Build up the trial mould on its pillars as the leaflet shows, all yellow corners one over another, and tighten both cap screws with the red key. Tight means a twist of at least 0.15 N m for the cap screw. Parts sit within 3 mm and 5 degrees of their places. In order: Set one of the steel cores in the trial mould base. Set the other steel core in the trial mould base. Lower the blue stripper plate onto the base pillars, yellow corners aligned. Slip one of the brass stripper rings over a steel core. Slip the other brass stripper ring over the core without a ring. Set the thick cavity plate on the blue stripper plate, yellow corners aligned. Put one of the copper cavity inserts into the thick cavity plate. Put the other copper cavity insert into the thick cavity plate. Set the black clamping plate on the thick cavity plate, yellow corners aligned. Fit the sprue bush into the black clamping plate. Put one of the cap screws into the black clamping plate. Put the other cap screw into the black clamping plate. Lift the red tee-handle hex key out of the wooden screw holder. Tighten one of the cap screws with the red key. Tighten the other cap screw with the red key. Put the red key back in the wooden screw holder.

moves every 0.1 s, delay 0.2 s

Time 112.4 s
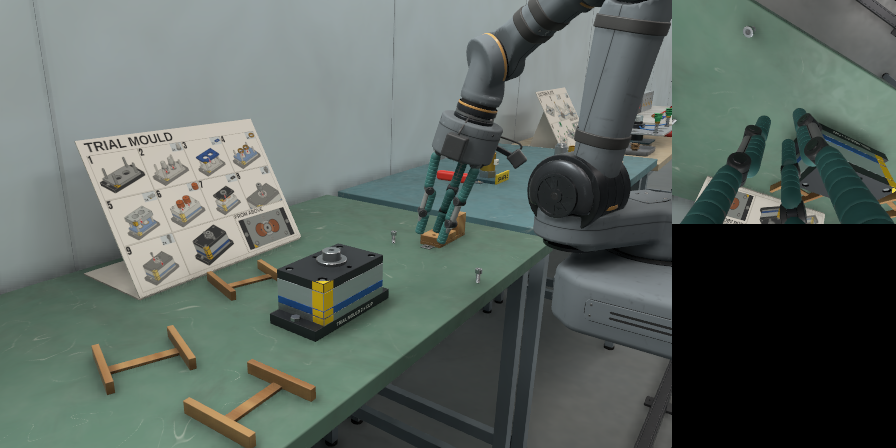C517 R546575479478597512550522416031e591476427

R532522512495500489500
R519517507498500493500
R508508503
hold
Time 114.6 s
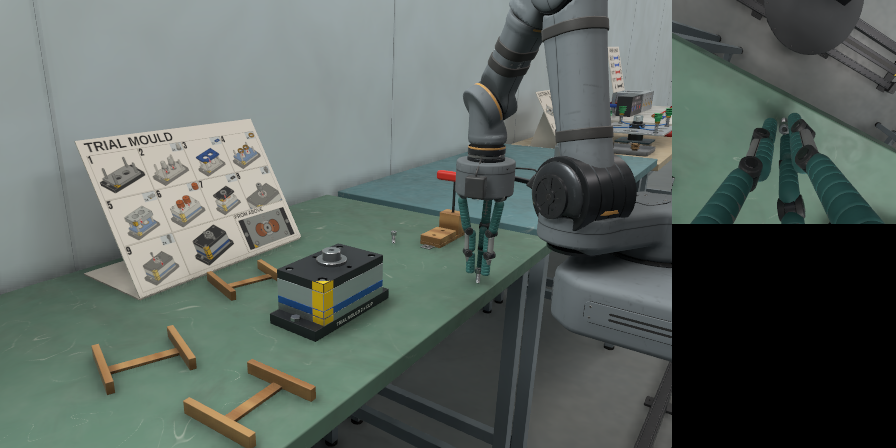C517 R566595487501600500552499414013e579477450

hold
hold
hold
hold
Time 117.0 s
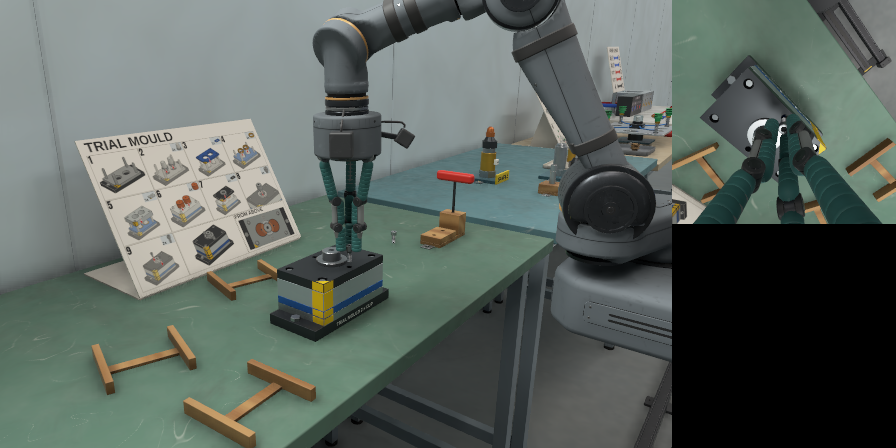C517 R505571453501600500577499437012e559483436

R499505500
R499509500
R499511500501500500500
R500511500
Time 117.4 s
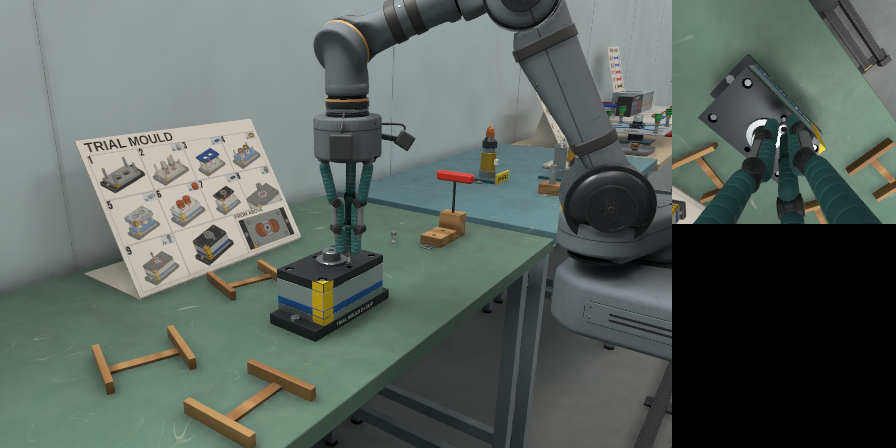C517 R505573453501600500577499437012e559483436

R500509500
R500507500
R499504500
hold
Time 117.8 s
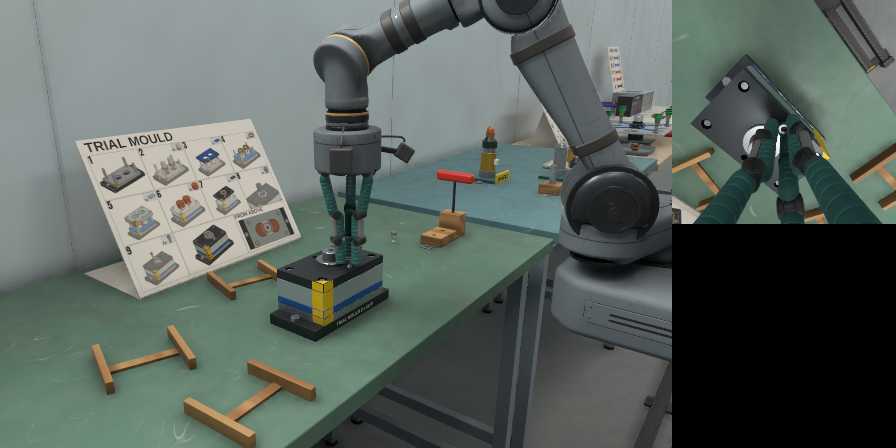C517 R505577453501600501577500437012e557484436

hold
R499502500500500500510
R499502500500500500508
hold
hold
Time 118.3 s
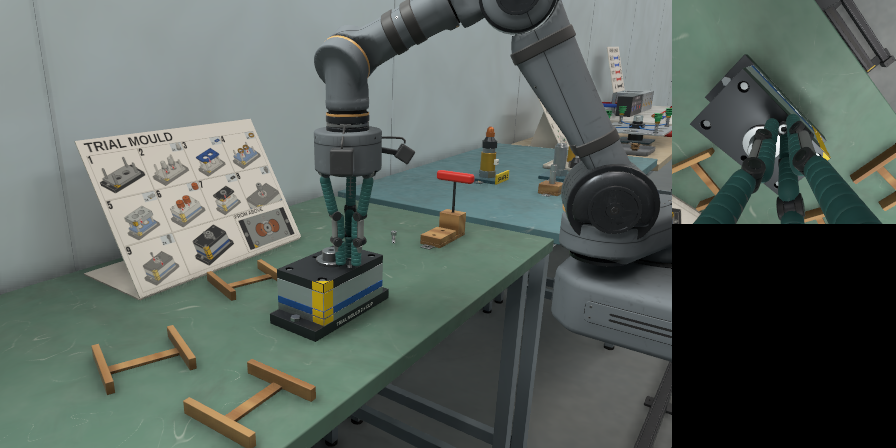C517 R505577453501600501577500437013e557484436

hold
hold
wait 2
R500492502
R501482506500500500500
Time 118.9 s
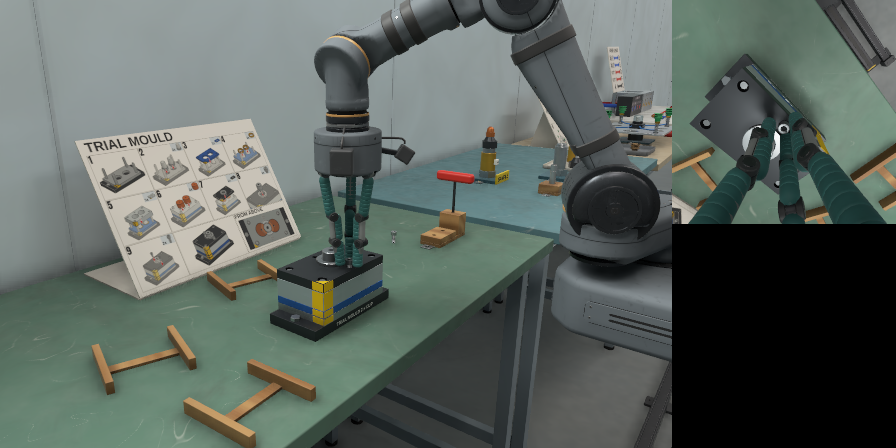C517 R505577453500600501577500437019e557484436

R505480521503504503500
R510485536506509507503
R512491542507512509500
R511495542507513510500
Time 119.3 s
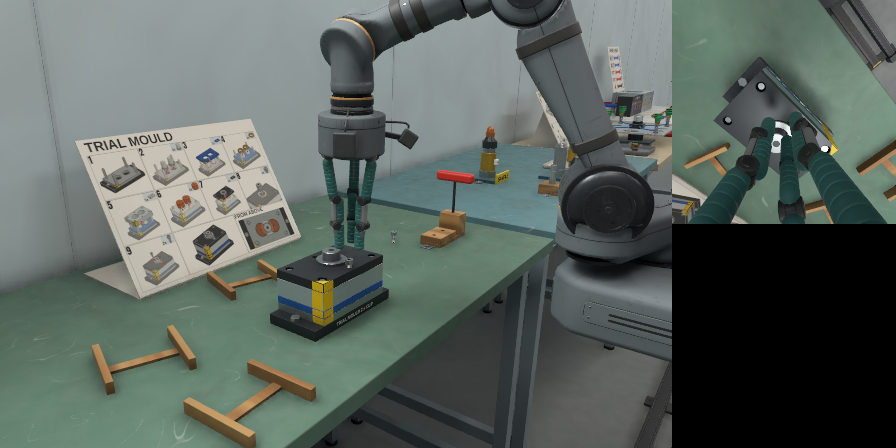C517 R505571457499600503576503435020e561482436

R510498541508513511500
R510499542508514511500
R511499544506515511500
R512501546504515510500e509500504
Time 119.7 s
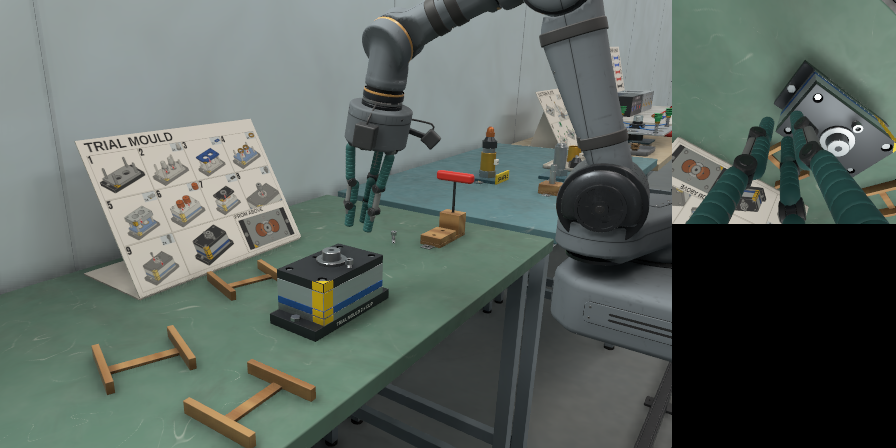C517 R511569476485598515560521423023e571479437

R514503549501516508503
R515504551498517505504
R515506553495517503500
R514508552494517502500
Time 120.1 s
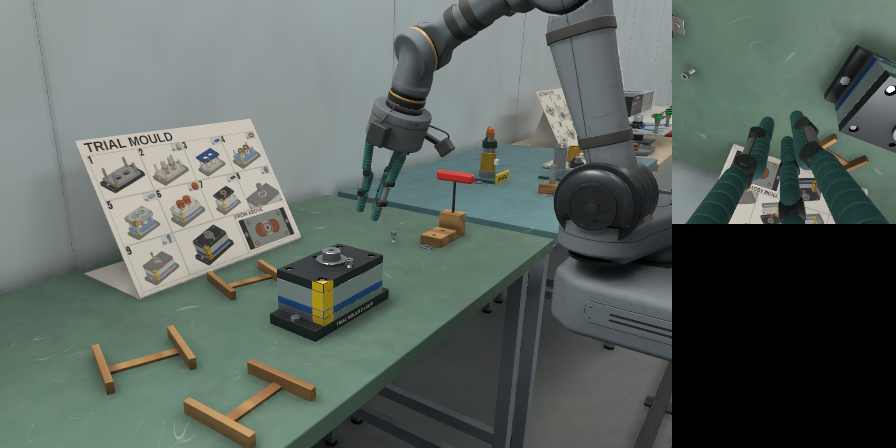C517 R518569498475594525534533412025e575478440

R514508546492516498500
R513509540490514495500
R512511538489513494500
R513513538489513493503
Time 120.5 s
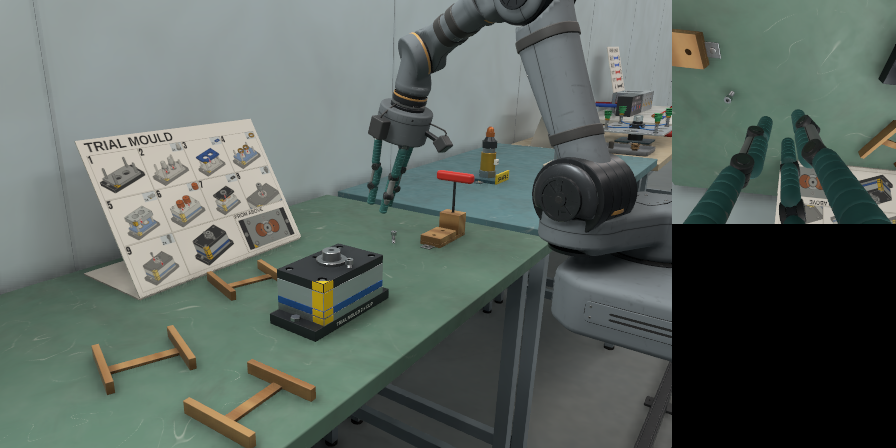C517 R524572520482596520511522403027e570481456

R513515537490514492500
R511518535491513492500
R508522527493509494500
R506524519496505497500
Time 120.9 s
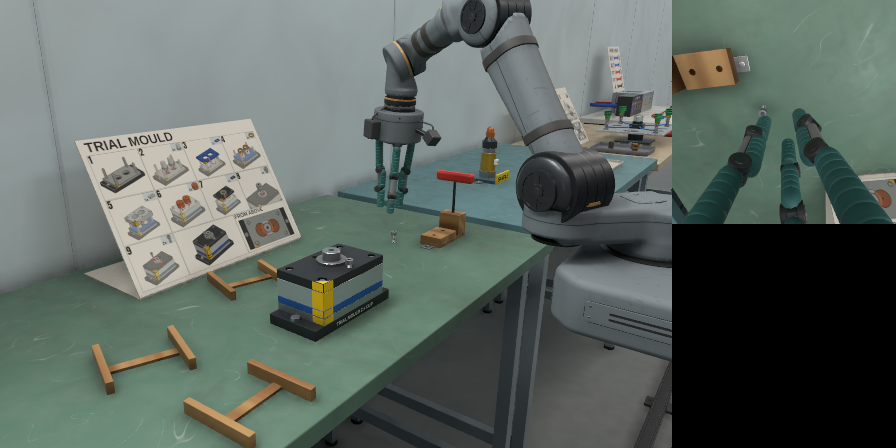C517 R530578536495600505492505400030e562488479

R503515509499503499500
R501504502
hold
hold
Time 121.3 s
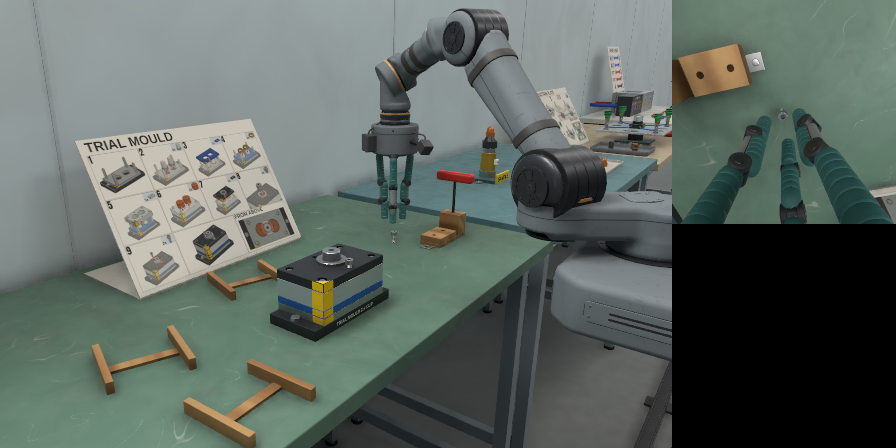C517 R532586543501600499484499401030e559495494

R501510500500499500495
R501520501e498509501
R500522500e497511501
R500517500
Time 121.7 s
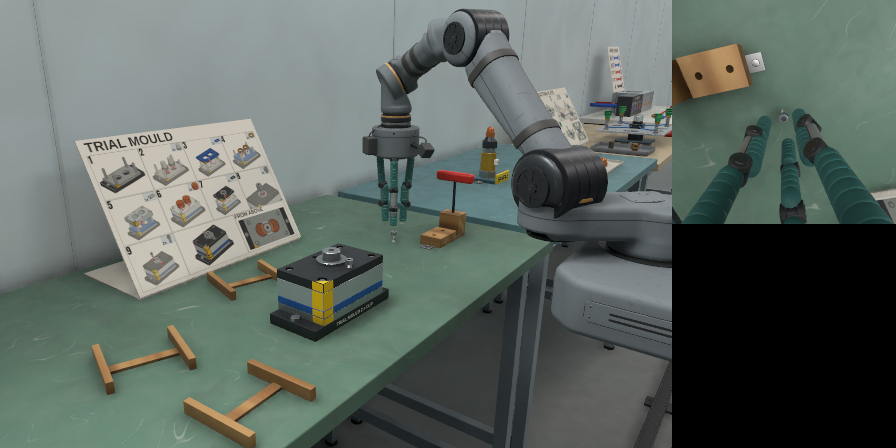C517 R533589543500600500485500401027e559496493

R501510500
hold
hold
R499499500501500500483
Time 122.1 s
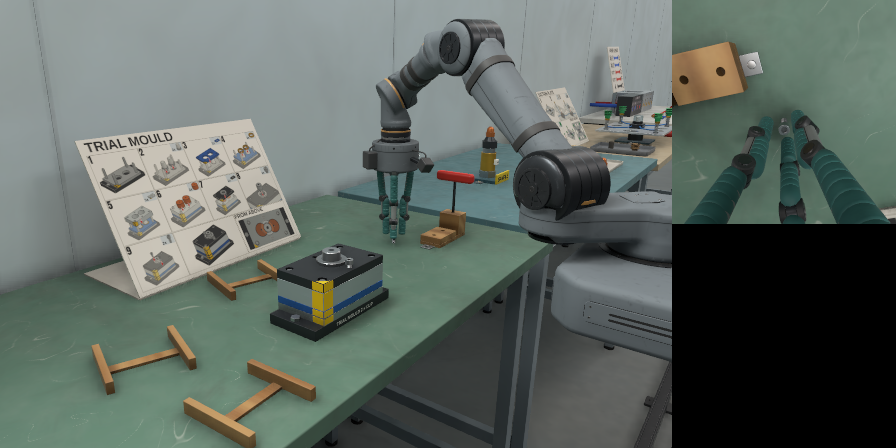C517 R533595543500600500485500401025e557499495

hold
R500500500500500500500
hold
hold
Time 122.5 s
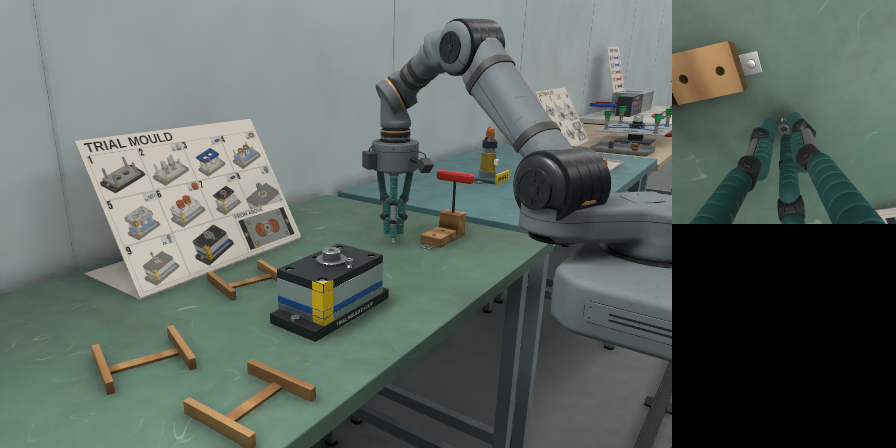C517 R533595543500600500485501401014e557499494

hold
hold
hold
R500491499
R499481497
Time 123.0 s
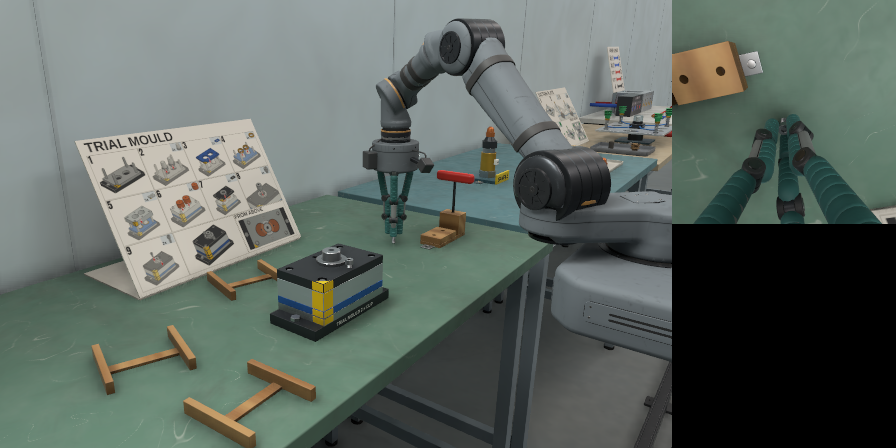C517 R533595543500600500485500401012e557499494

R493473487
R487470475
R482472465
R479477460
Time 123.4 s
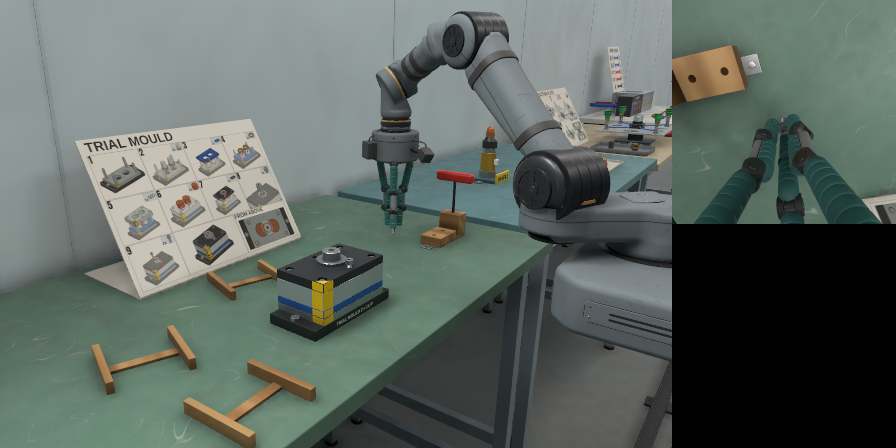C517 R532590542500600500485500401012e558496491

R478481458
R478483457
R478486456
R478487455
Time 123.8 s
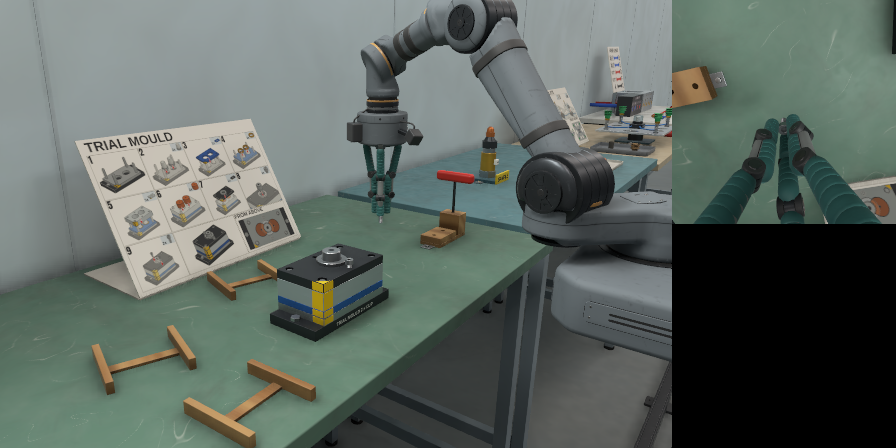C517 R522577524500600501485501401012e557490478

R477489455
R477490456
R476491455499501500500e492503474
R476492454e491503475
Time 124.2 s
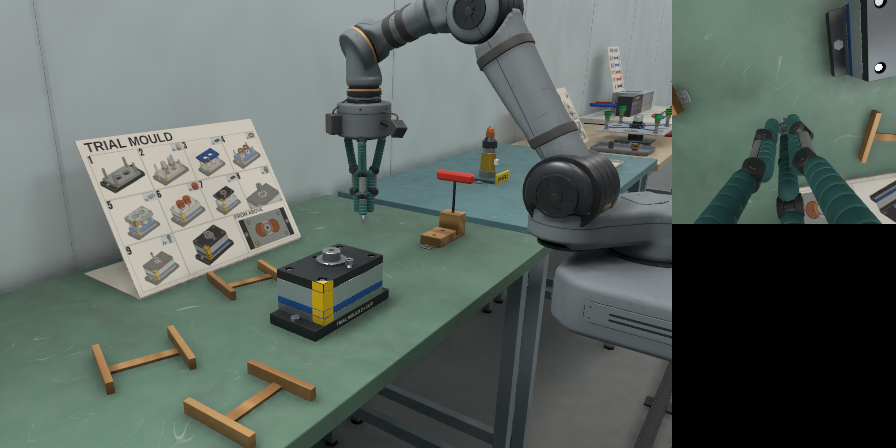C517 R512571505500600501485501401012e555487465

R477494454500500500500
R476496455
R476499455500500500500
R478503457
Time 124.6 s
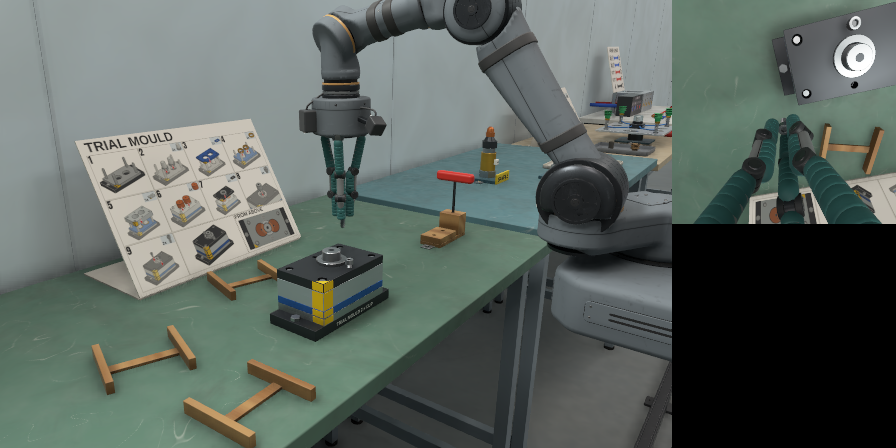C517 R503568487501600500484500401012e551487454

R483509467
R489513480
R495509491
R499503498
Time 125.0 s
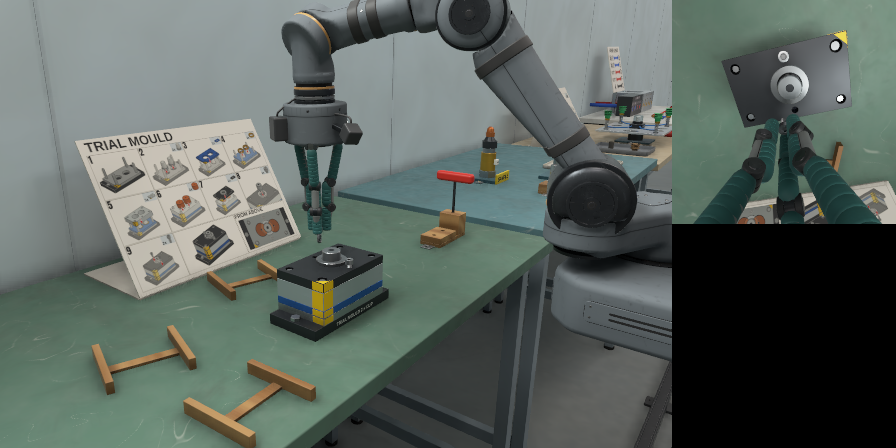C517 R493568468501600501484501401012e546490446

hold
hold
R501504500
R501508499500500501500
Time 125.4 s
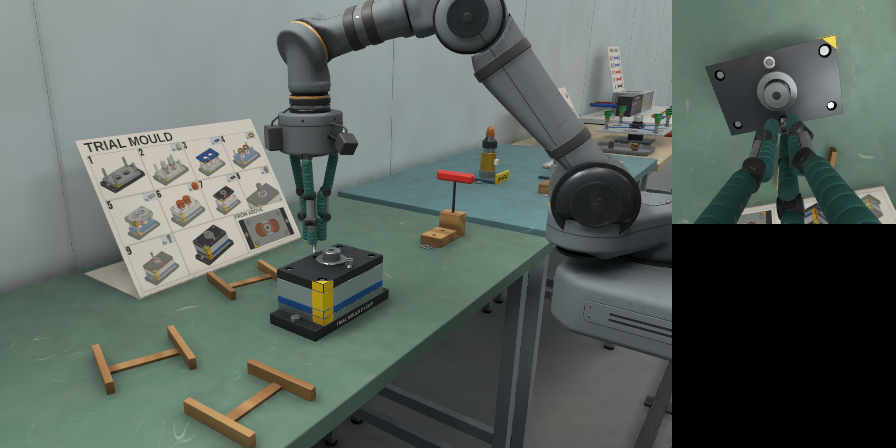C517 R491572465500600500484500401012e545490445

R501510499
R500509500
R500508501
R500507501
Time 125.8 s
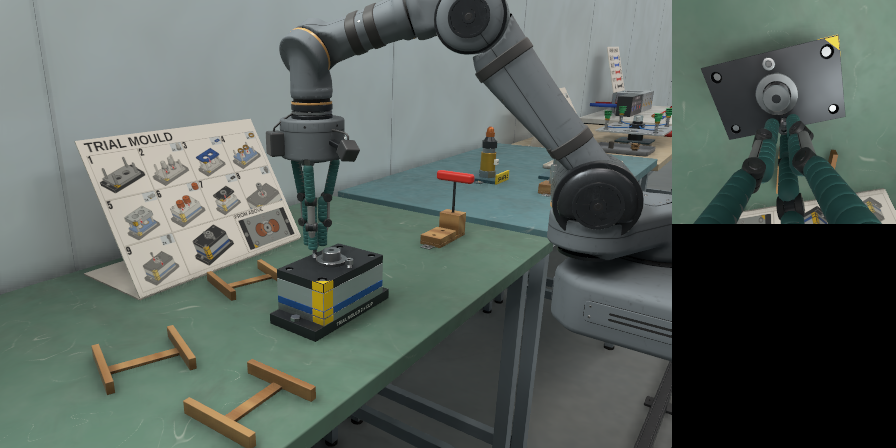C517 R491574464500600500484500401012e546490444

R500504500
hold
hold
R500501500501500500510
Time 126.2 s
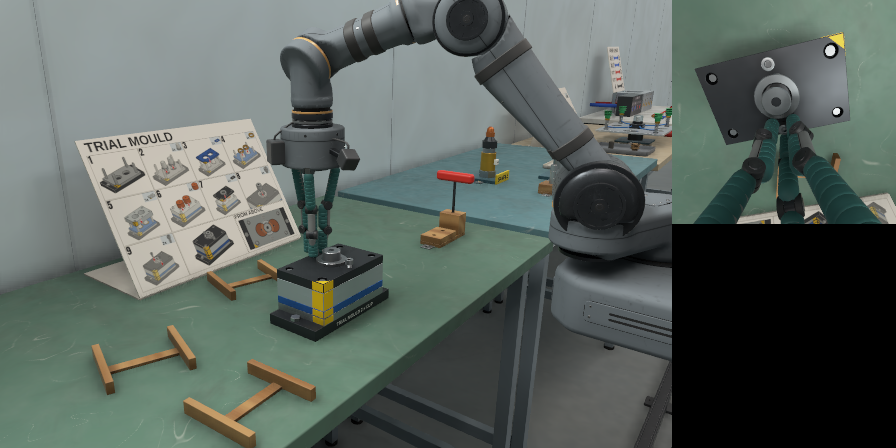C517 R491577465500600500484500401012e545491444

R500501500501500500508
R500501499500500500500
R500501499
hold
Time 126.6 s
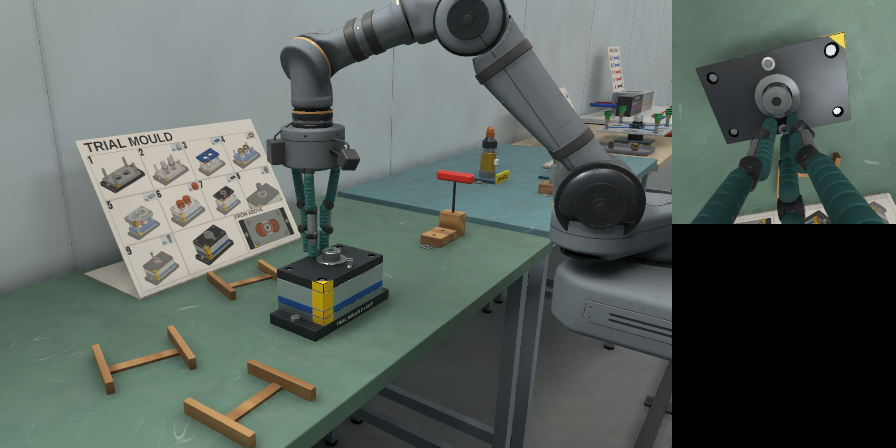C517 R491577465500600501484501401019e545491444

hold
R501491500
R503480503500501501504
R512477517503505503500
R522481530505509505506
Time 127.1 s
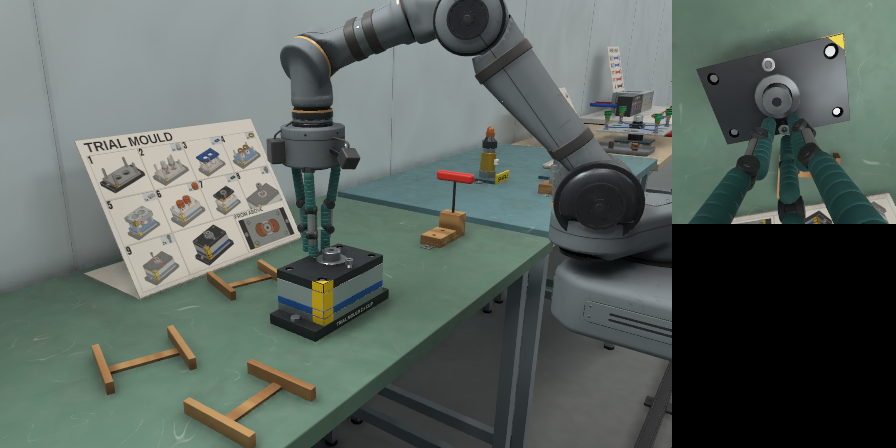C517 R491576465500600500484500401020e546490444

R526486533505513506500
R525490532505516507500e529490495
R523493531506516508500
R523494530506516508505
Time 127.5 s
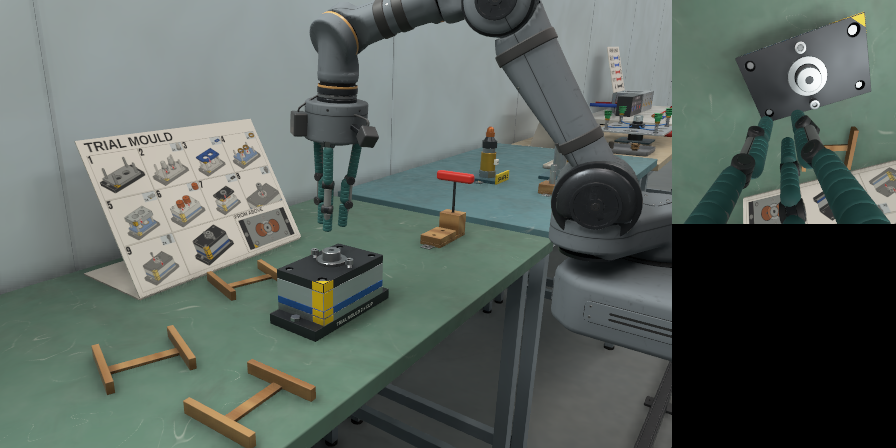C517 R499567475493600507471504404026e557484444

R524494532505516509500
R524495532504516509504
R525495533504516509500
R525495533503517508503
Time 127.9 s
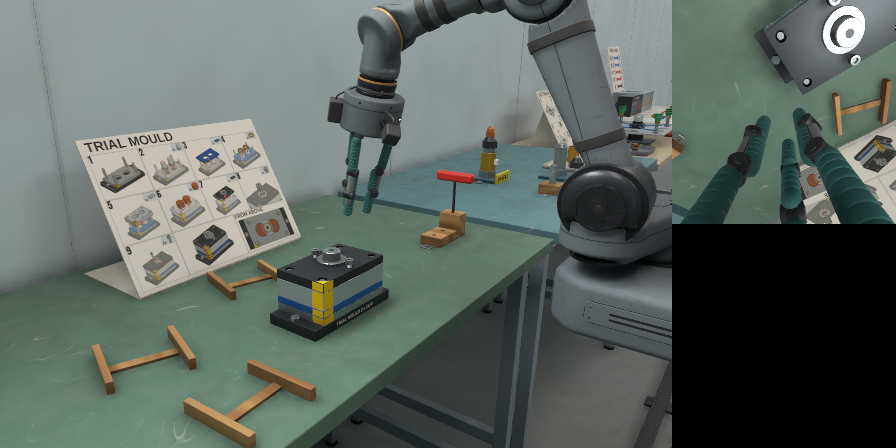C517 R510564489482597517448506415031e569480441

R527495534500517507500
R528496536497518506503
R529496537495518505500
R529496537495518504503
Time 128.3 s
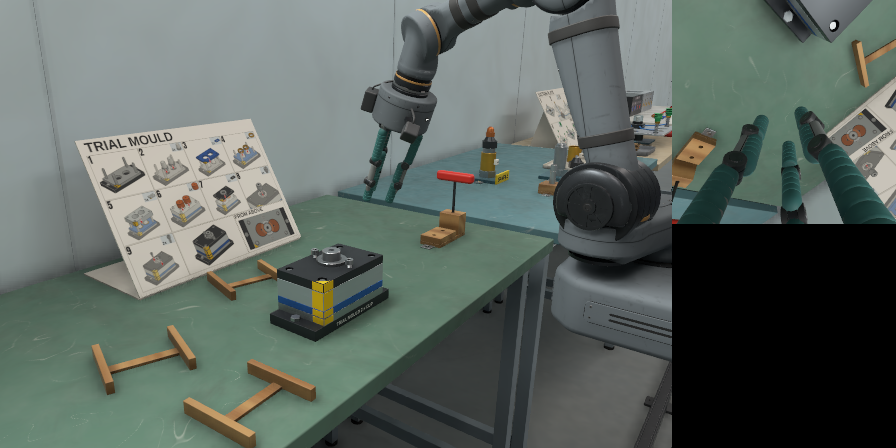C517 R521562503475593526428500431037e577478441

R529496536495518503500
R529497534493517501500
R527497533492517499500
R526497532491516497505
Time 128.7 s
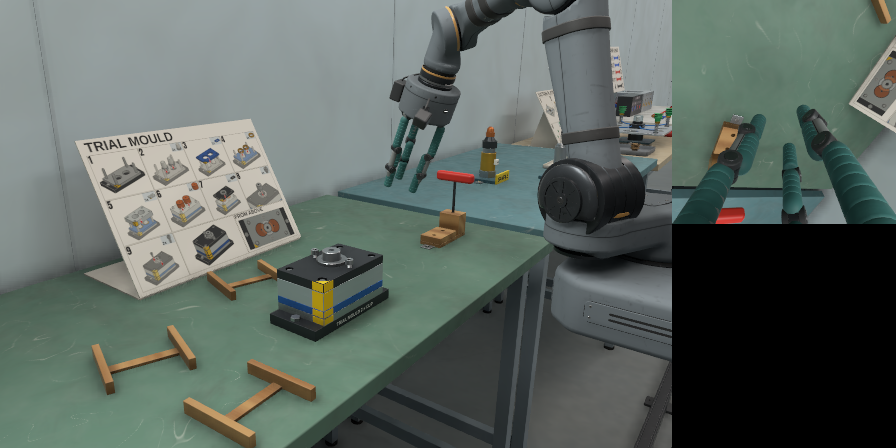C517 R533561517475593526414491450043e578478449

R525497530490516496500
R526497530490516496504
R526498530491516495500e496511541
R526497530491516494500e496514544
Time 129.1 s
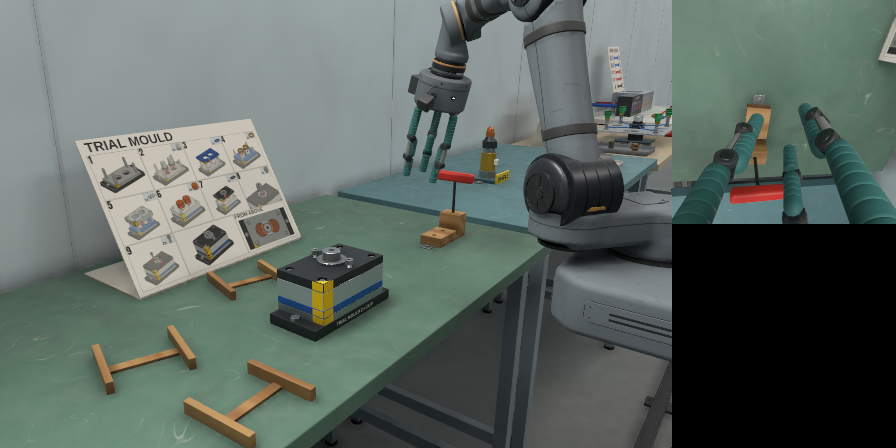C517 R546559532484597517403488478048e576480464

R526497531492516494500
R526497532493515494500
R525496531495510495500
R522496526497506497500
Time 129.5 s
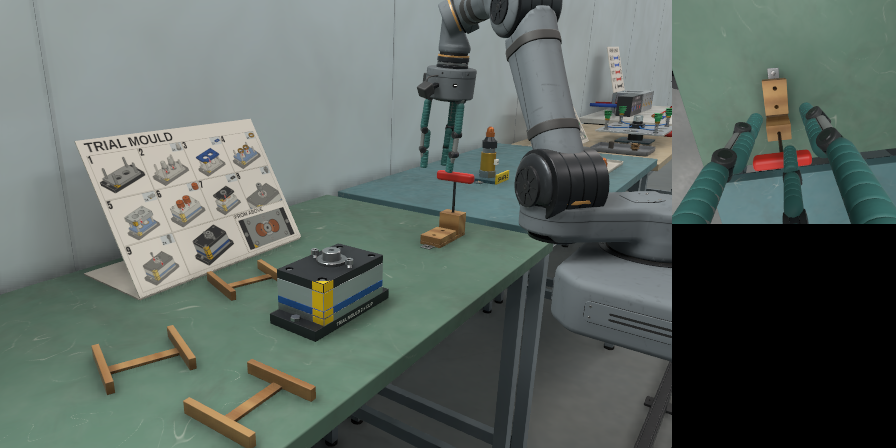C517 R557557544493600507400493501050e575485484

R513498515
hold
R499500499500500500500
hold
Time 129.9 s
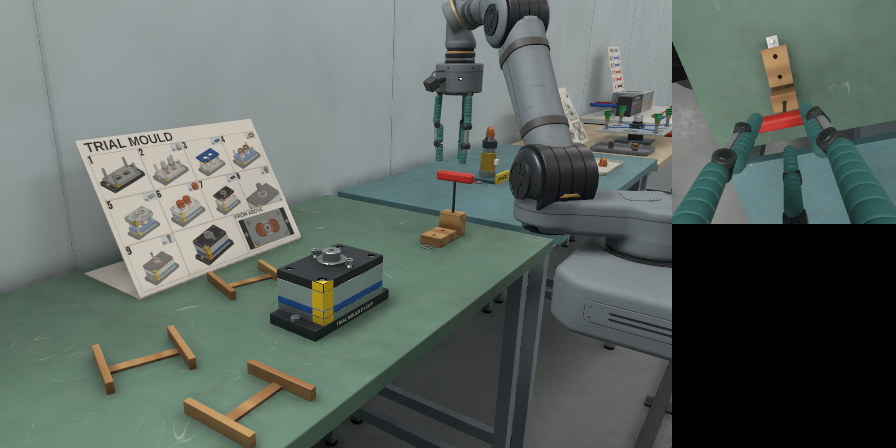C517 R568556556500600500401500515050e577488498

hold
R501508501
R501516500
R501522500
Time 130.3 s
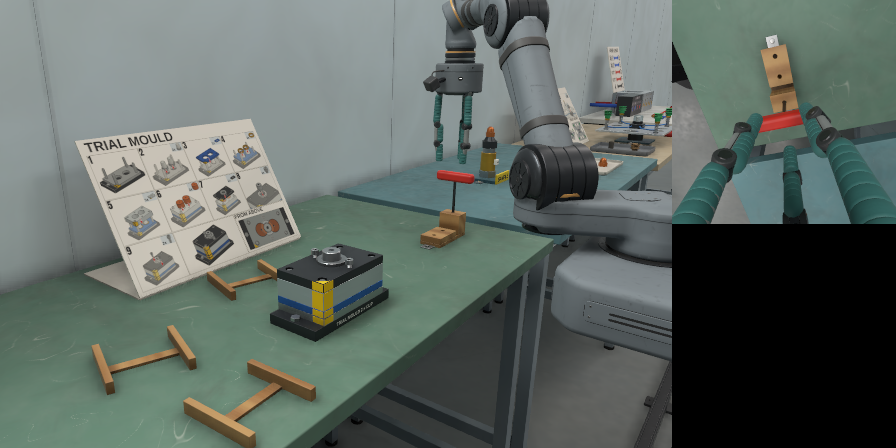C517 R567556556500600500401500515050e577488498

R501524500501500501500
R501521500
R500514500
R500507500
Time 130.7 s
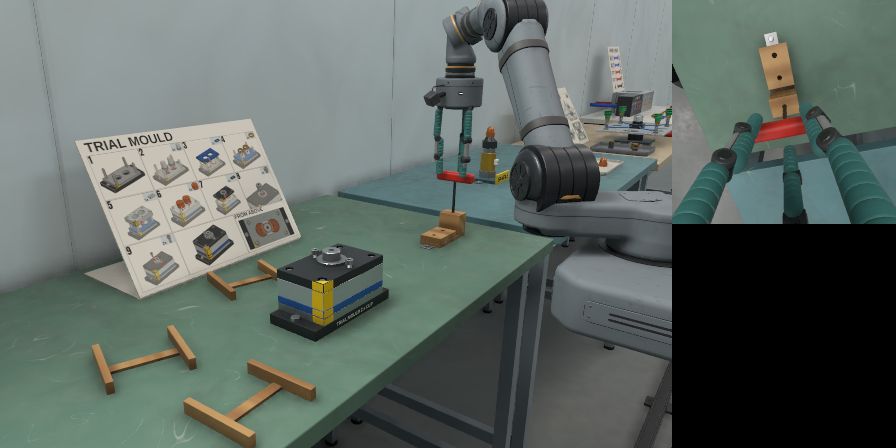C517 R568565556499600500401499515050e577490498

hold
R500500500
R500500500500500500470
hold
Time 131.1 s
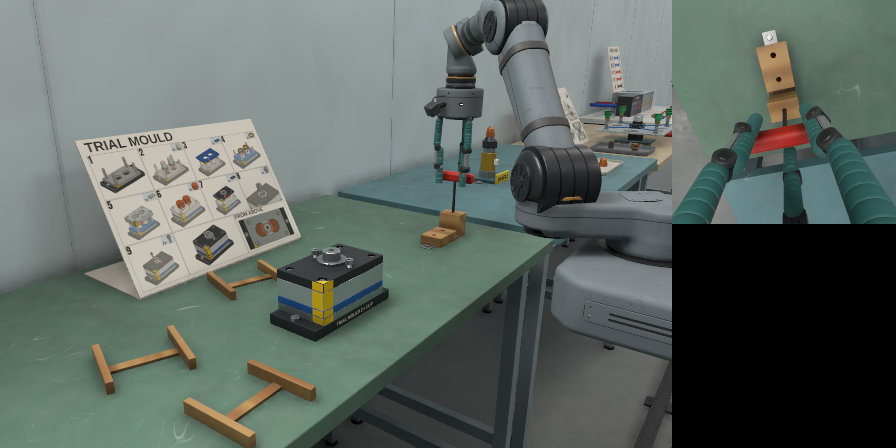C517 R568569556499600500401499516050e577491498

hold
hold
hold
hold
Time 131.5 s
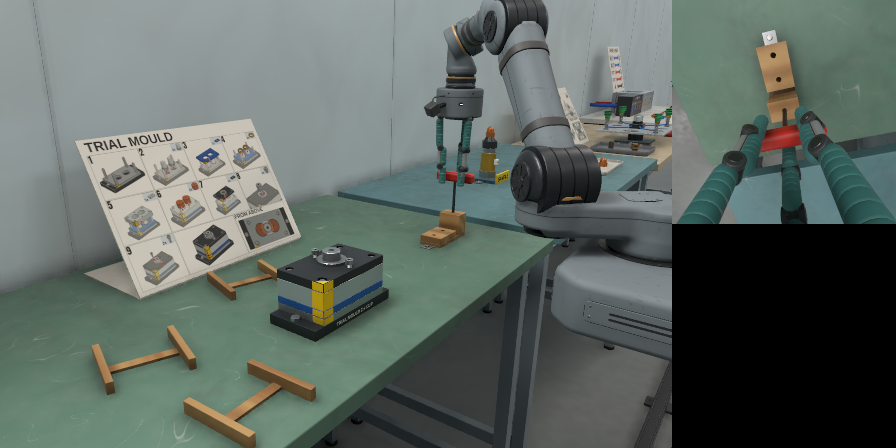C517 R568569556499600500401499516033e577491498

hold
hold
hold
hold
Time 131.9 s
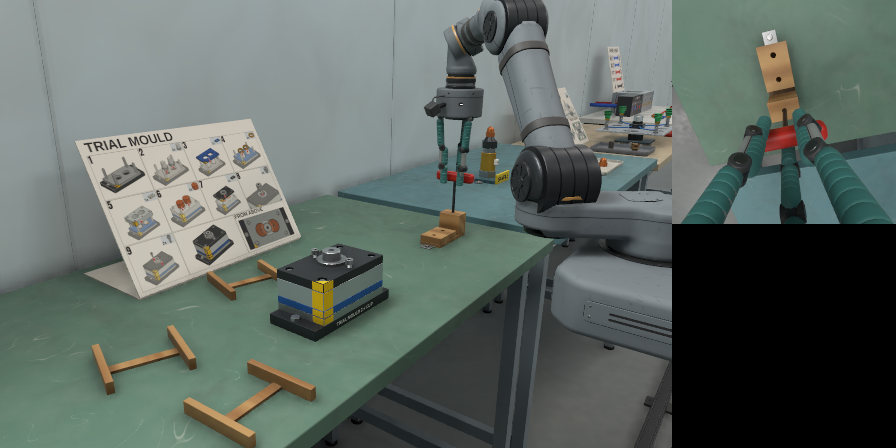C517 R568569556499600500401499516030e577491498

R500494500
R500487500
R500481500
R500477500
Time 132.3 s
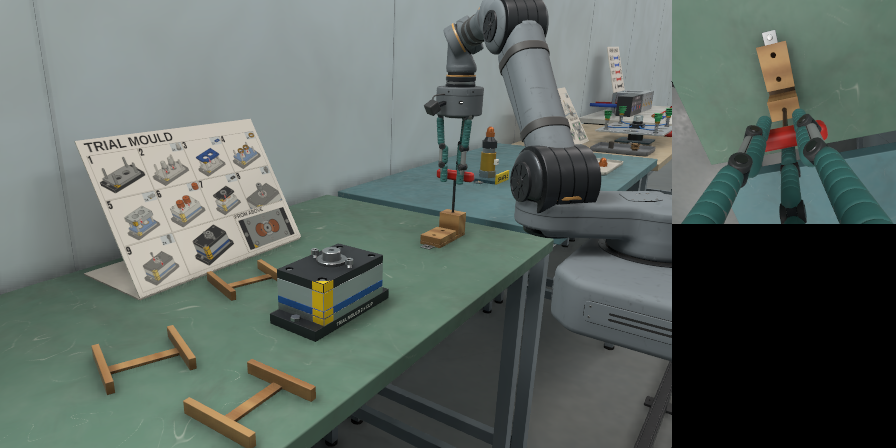C517 R568567556499600500401499516030e577491497

R500475500
R499475499
R495479492499499500500
R490483483499497500500
